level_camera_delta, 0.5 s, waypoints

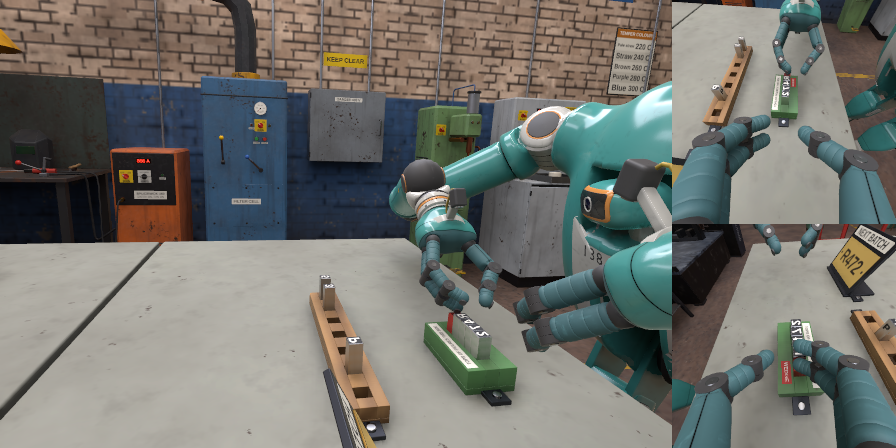R 184 198 496, 14 57 -81, -98 -1 -18, 20, tips 0 -20 145, 12 18 146, -12 17 146. L 198 148 314, -16 63 76, 98 0 20, 30, tips 0 24 145, 12 -23 146, -12 -23 147. Base. Camera 273, 1 21 98, 100 -3 0

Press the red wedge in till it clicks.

R500517501501500499502t500500500i500500500m500503502 L500501500500500500501t500500500i500501500m500500500
